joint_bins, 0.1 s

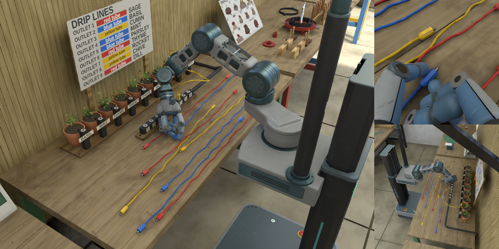R joints 31 -31 58 88 -53 54 33, 493 98 5, -47 47 -74, 88 22 -42, 8, tips 0 -31 162, -17 0 123, 0 -5 144, 23 0 94. Torso joints 551. Base. Camera -228 1054 916, 46 -68 -58, -83 -55 -1

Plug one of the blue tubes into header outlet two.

128 129 121 132 124 130 132 0 128 128 128 128 128 128 128 128 128 128 128 128 128 128 128 128
